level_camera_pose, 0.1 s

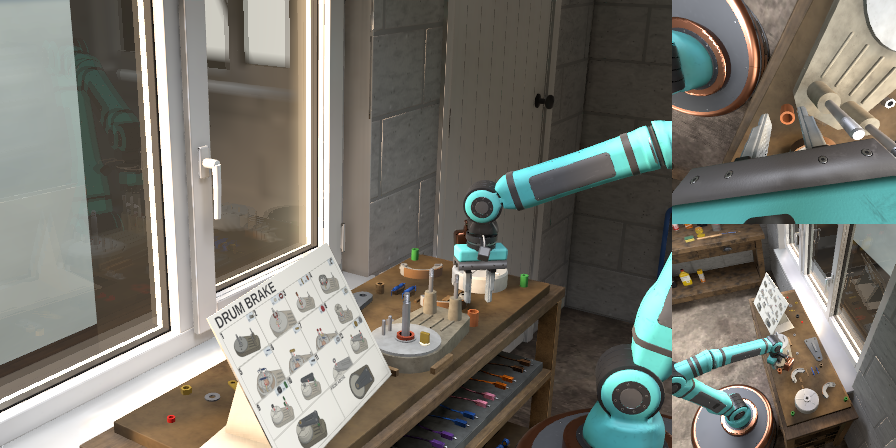R 328 754 1800, 0 100 -1, -99 0 -14, 38. Base. Camera 1564, 0 31 95, 100 -1 0
R582689700500600499401500486038 B500500500

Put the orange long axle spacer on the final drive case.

R581691705500600500401500515038
